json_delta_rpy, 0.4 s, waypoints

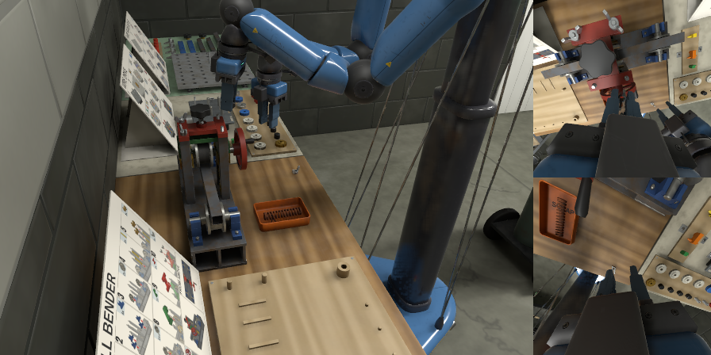R 412 -134 199, 0 0 -100, 56 -83 0, 29. L 545 -16 318, 11 -5 -99, -42 -91 0, 15. Base. Camera 692 954 758, -21 -80 -56, -97 24 1

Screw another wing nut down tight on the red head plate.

{"right": {"position": {"x": -71.2, "y": -7.5, "z": -87.2}, "rotation": {"roll": 0.0, "pitch": 0.0, "yaw": 1.5}}, "left": {"position": {"x": 25.6, "y": -17.0, "z": -9.9}, "rotation": {"roll": 2.7, "pitch": 6.2, "yaw": 1.7}, "grip": 0.00}, "base": {"forward": -0.1, "left": -0.1, "turn_left": 0.0}}
